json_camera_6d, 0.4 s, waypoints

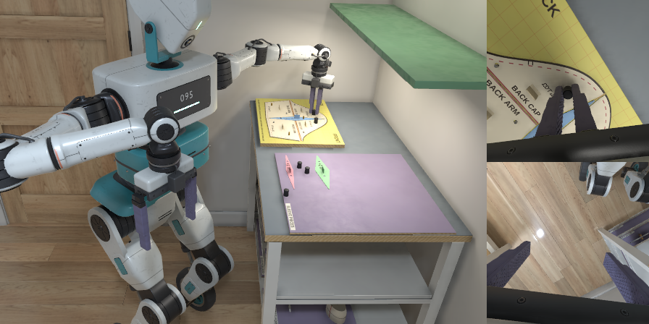R -169 150 979, -3 86 51, 62 -38 69, 128. L 313 -227 1902, -3 86 50, 90 24 -36, 15. Base. Camera 795, 3 -86 -51
{"right": {"position": [-0.169, 0.150, 0.979], "rotation": [-0.786, -0.333, 0.521, 0.617, -0.381, 0.688], "gripper": 0.128}, "left": {"position": [0.313, -0.227, 1.902], "rotation": [0.438, -0.442, 0.783, 0.898, 0.245, -0.365], "gripper": 0.015}, "base": [0.000, 0.000, 0.000]}

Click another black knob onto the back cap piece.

{"right": {"position": [-0.169, 0.150, 0.978], "rotation": [-0.786, -0.333, 0.521, 0.618, -0.382, 0.687], "gripper": 0.128}, "left": {"position": [0.313, -0.229, 1.900], "rotation": [0.438, -0.442, 0.782, 0.898, 0.243, -0.366], "gripper": 0.033}, "base": [0.000, 0.000, 0.000]}
